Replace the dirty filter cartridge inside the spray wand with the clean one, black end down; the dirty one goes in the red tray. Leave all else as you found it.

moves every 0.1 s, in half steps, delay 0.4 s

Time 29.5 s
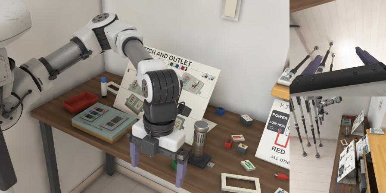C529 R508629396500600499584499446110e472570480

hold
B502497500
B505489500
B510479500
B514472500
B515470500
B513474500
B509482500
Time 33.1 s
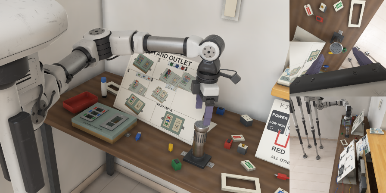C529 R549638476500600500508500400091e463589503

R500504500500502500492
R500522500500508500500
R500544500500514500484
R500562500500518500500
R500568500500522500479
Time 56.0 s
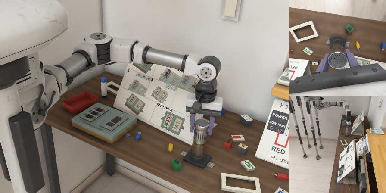C529 R550655476501600499401501513049e463593504

R498490501501432502500
hold
hold
R500500500500500500500
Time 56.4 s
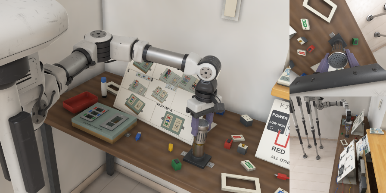C529 R550654476501600500422501437049e462591504

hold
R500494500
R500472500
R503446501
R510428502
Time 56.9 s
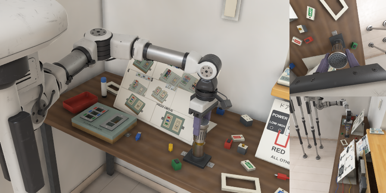C529 R549653476500600500437500423049e463589503

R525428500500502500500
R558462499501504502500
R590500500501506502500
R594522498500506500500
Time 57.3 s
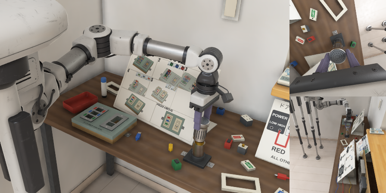C529 R550646476500600500437500423050e463586503

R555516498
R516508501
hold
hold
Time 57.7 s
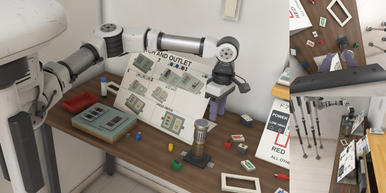C529 R563640477499600500434500425039e473583497

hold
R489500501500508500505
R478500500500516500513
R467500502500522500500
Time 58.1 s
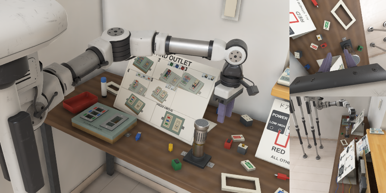C529 R568641477500600500434500425039e478585493

R462502500500528500522
R457504500500532500500
R456504498498532501510
R456502498499532503500
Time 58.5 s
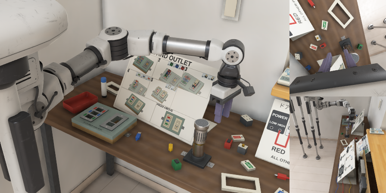C529 R565641477500600500428500430039e476585494

R459502499501530502504
R469500501500522500500
R478500500498514501500
R488502499498508501500
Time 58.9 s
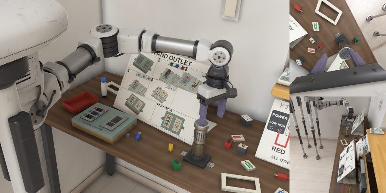C529 R556642476500600500414500448069e469584499

R496502500
hold
hold
R501516502
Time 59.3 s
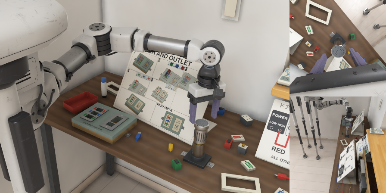C529 R550642476500600500408500462073e463584502

R501532502
R500542500
R502542499
R500538500
R500530500
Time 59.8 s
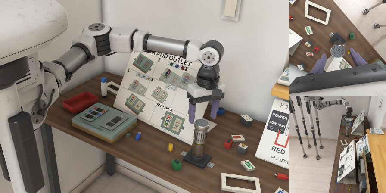C529 R550643476500600500407500462073e463585503

R500516500
R500506500
hold
R500500500500500500467
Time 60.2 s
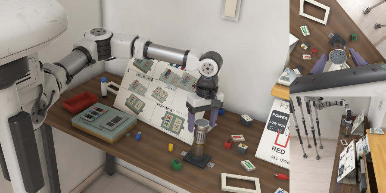C529 R550652477500600500407500462073e463589503

hold
hold
hold
hold
R501500502
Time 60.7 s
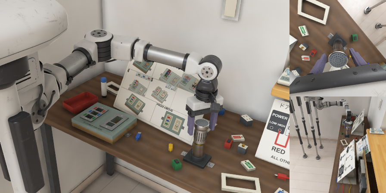C529 R550654476500600500407500462073e463590503

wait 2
R501498502500484500500
R501498502500470500500
R501496502502460499500
R502494499502456499500
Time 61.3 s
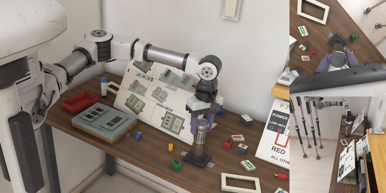C529 R550654476500600500407500462049e463590503

R502492499500456500500
R503492501500460500500
R503492501500470500500
hold
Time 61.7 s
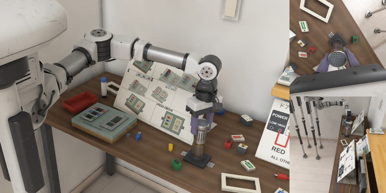C529 R549654477500600500414500448050e463589503

hold
hold
R498472501
R500444500
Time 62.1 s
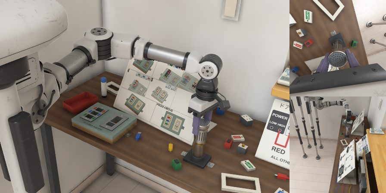C529 R550653477499600500430499428049e463588503

R509424500e505474493
R524426499e517472484
R558460499e547486469
R589498498500498500500e575508454
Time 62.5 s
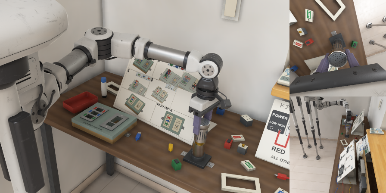C529 R550651477499600500431500428049e463587503

R607526498e591524441
R603538498502498499500e591534436
R572566499e560542455
R536594499
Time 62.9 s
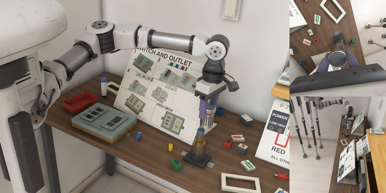C529 R555637477500600500431499428049e468582499

R513612502
R504610500
R500596500
R499574498
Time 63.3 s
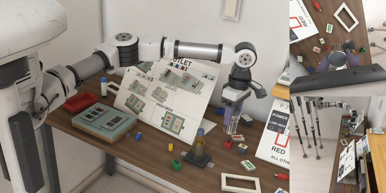C529 R575646476499600500432499427049e485588488

R500550500
R500530500500500500517
R499514498
R499504498
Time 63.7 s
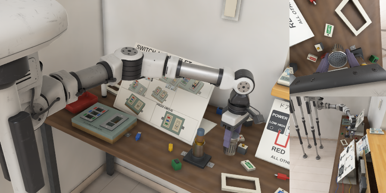C529 R577668477499600500432500427049e487599487

hold
hold
hold
hold
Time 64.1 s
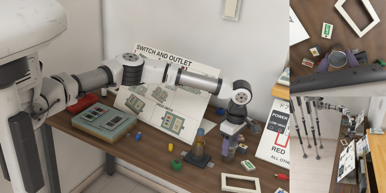C529 R577675477500600500432500427049e488603487

hold
R500478500
R501452502
R501424502
R496412500500500500497
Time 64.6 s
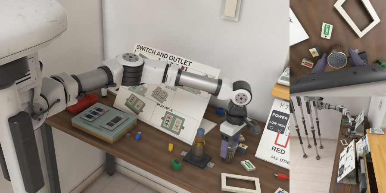C529 R576675476499600500432500427066e488603487

R482410500500504500500
R464422501500508500500
R437446501500514500500
R412472501498518501489
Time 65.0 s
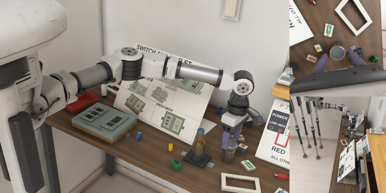C529 R577664477500600500432500427066e487599487

R402488502498520501500
R406496502498520501500
R434528499498514501500
R465558498e474530518
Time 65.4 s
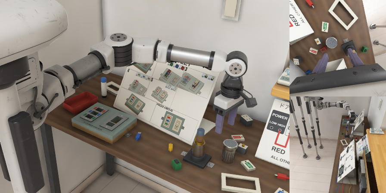C529 R567650476500600501427501432056e480589493

R488564499499502503500e493538508
R496548502
R500524500
hold
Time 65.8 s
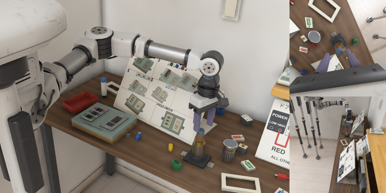C529 R550652476501600500419501441052e464587503

R500502500
R500500500500500500463
R500500500
hold
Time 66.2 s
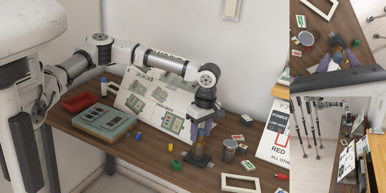C529 R550661476500600500419500441052e464593503

hold
hold
hold
hold
hold
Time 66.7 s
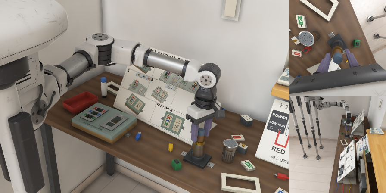C529 R550661476500600500419500441041e464593503

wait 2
R500474500
R500446500
R500422500
R497416504
R474430520
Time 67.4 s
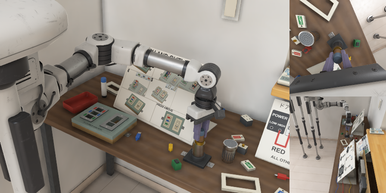C529 R550661476500600500419500441024e464593503

R451454539500502500500
R430480555
R418500563500502500500
R414508568e407510529
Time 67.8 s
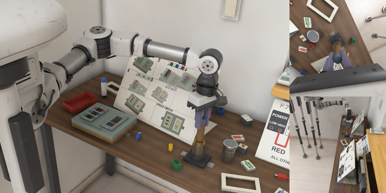C529 R549647477500600500419500441024e463586503

R414508568
R414510568500502500500
R412510569
R412510569499502503500
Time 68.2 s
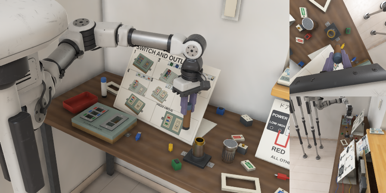C529 R536641487500600500418500442024e447582508

R414510568499502503500
R414510568
R414508568500502500500
R414508568e419514488
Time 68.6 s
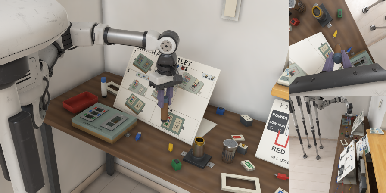C529 R517643501501600500418501443024e427584511

R414510568500502500500
R414510568500502500500
R414508568
R414508568501502502500
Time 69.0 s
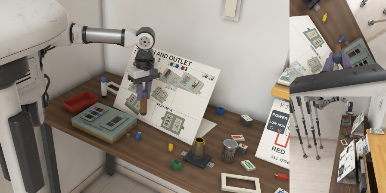C529 R499645515500600500417500444024e408585510

R413510571
R412510569500502500500
R414510568500502500500
R414510568
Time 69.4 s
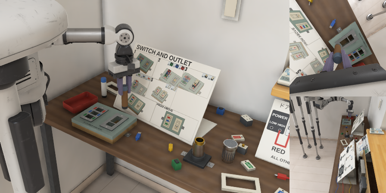C529 R480647529500600500416500445024e392588506

R415510570500502500500e467516484
R415508570
R414508568500502500500
R414510568501502502500
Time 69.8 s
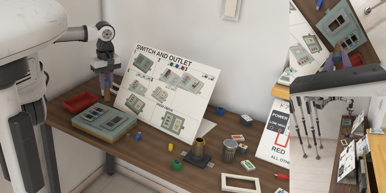C529 R461649544500600500415500447024e381590501

R420512562
R443520546
R467524527
R488518511502502499500
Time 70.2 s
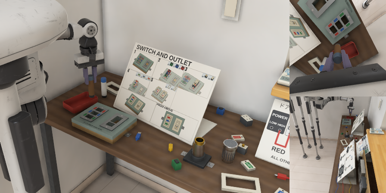C529 R443651558500600499415500448024e375592498

hold
R500500500
hold
R500504500
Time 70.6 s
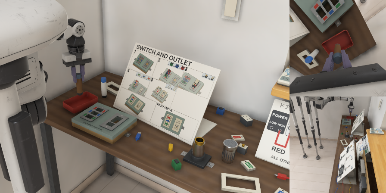C529 R430655568500600500414500448024e373594497

R504522498
R507540496
R507546496
R505540497
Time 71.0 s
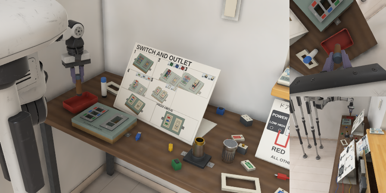C529 R430656568500600500414500449024e373595497

R503532496
R502522499500500500521
R500512500
hold
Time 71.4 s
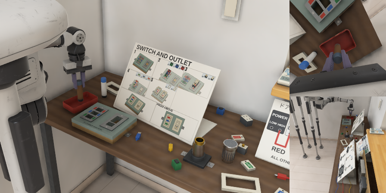C529 R431663568500600500414500449024e373598497

hold
hold
hold
hold
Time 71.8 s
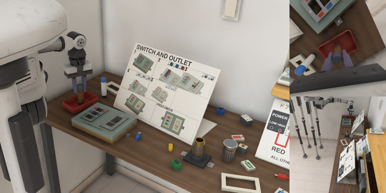C529 R431668567500600500414500449036e374601498

hold
R500476500
R504452503500500500503
R516436514501496502500
R535438527500492500508
R555462545500488500500
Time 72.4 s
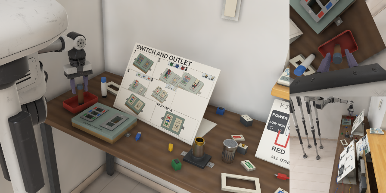C529 R431667567500600500414500449045e373601497

R571490558500486500512
R579504560500484500500
R575506558500484500503
R559504548501488502500
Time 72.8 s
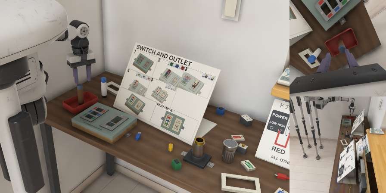C529 R436655571500600500416500446052e377595500

R541504535503492501500
R521504518503494501500
hold
hold
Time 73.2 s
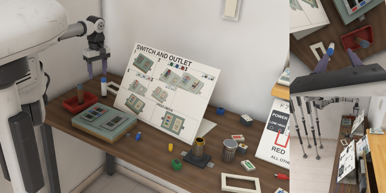C529 R451655584500600499422500437061e397595509

hold
hold
R500526500
R502552499
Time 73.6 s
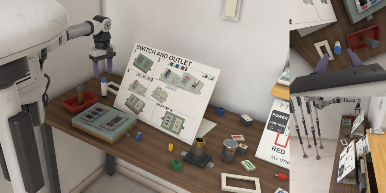C529 R455655587500600500425500434061e406596511

R502562499
R503552501
R500530500
R500512500
hold
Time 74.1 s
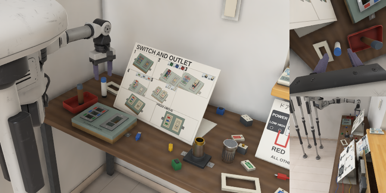C529 R455661587500600500425500434061e405599511

R500500500500500500460
R500500500500500500460
R500500500500500500460
hold
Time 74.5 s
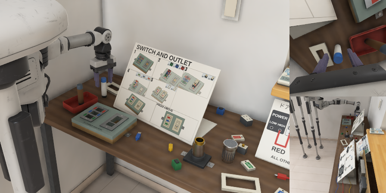C529 R455668587499600500425500434061e406602511

R500500500500500500460
R500500500500500500474
hold
hold
hold
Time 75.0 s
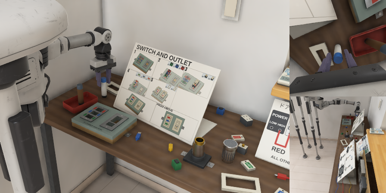C529 R455668587499600500425500434034e406602511

hold
R500472500
R501444497
R509422479
R520422456
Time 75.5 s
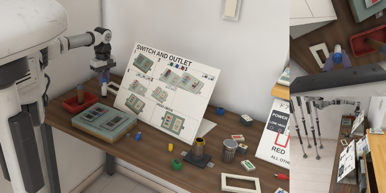C529 R455668587499600500425500434024e406602511

R530444428e458474488
R538470408
R545486400
R549488400
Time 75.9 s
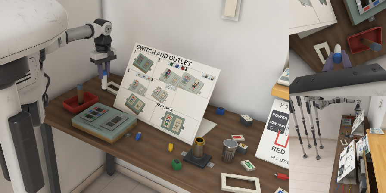C529 R457656584500600501425500434024e404597511

R553490400
R557490402
R562490407
R565490409
